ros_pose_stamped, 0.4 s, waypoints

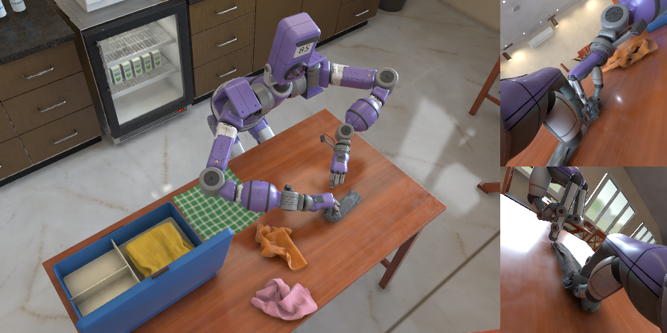R 558 -69 23, 23 44 -87, 40 77 50, 6, tips 15 32 125, 22 53 126, 4 53 127, -13 48 122. L 494 -12 58, 30 -34 -89, -59 66 -46, 0, tips 21 -44 80, 17 -48 125, 6 -43 74, -10 -40 66. Base. Camera 1142 -976 1486, -50 41 -77, 61 80 3
right_pose: {position: {x: 0.5578, y: -0.0693, z: 0.0228}, orientation: {x: 0.227, y: 0.939, z: 0.250, w: 0.061}}
right_gripper: {position: 0.0061}
right_thumb: {thumb_x: 0.0154, thumb_y: 0.0319, thumb_z: 0.1251}
right_index: {index_x: 0.0225, index_y: 0.0527, index_z: 0.1264}
right_middle: {middle_x: 0.0042, middle_y: 0.0535, middle_z: 0.1267}
right_ring: {ring_x: -0.0132, ring_y: 0.0477, ring_z: 0.1217}
left_pose: {position: {x: 0.4940, y: -0.0118, z: 0.0579}, orientation: {x: -0.347, y: 0.908, z: -0.219, w: 0.084}}
left_gripper: {position: 0.0000}
left_thumb: {thumb_x: 0.0210, thumb_y: -0.0438, thumb_z: 0.0803}
left_index: {index_x: 0.0172, index_y: -0.0479, index_z: 0.1246}
left_middle: {middle_x: 0.0058, middle_y: -0.0434, middle_z: 0.0743}
left_ring: {ring_x: -0.0101, ring_y: -0.0401, ring_z: 0.0664}
base: {forward: 0.0000, left: 0.0000, turn_left: 0.000}

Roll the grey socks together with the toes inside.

right_pose: {position: {x: 0.5579, y: -0.0673, z: 0.0301}, orientation: {x: 0.221, y: 0.956, z: 0.190, w: 0.041}}
right_gripper: {position: 0.0000}
right_thumb: {thumb_x: 0.0163, thumb_y: 0.0482, thumb_z: 0.1202}
right_index: {index_x: 0.0206, index_y: 0.0416, index_z: 0.1223}
right_middle: {middle_x: 0.0046, middle_y: 0.0472, middle_z: 0.1238}
right_ring: {ring_x: -0.0129, ring_y: 0.0465, ring_z: 0.1212}
left_pose: {position: {x: 0.4925, y: -0.0038, z: 0.0579}, orientation: {x: -0.358, y: 0.904, z: -0.217, w: 0.087}}
left_thumb: {thumb_x: 0.0210, thumb_y: -0.0439, thumb_z: 0.0804}
left_index: {index_x: 0.0167, index_y: -0.0484, index_z: 0.1241}
left_middle: {middle_x: 0.0058, middle_y: -0.0436, middle_z: 0.0749}
left_ring: {ring_x: -0.0101, ring_y: -0.0401, ring_z: 0.0663}
